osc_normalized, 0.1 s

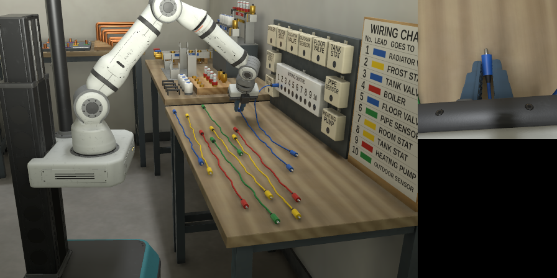R 579 277 40, -10 56 -82, 99 17 0, 12. Base. Camera 418 -1463 526, 2 94 -33, 100 -2 0

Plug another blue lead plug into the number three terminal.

[0.010, -0.007, 0.057, -0.001, -0.004, -0.113, 1.00, 0.000, 0.000, 0.000]
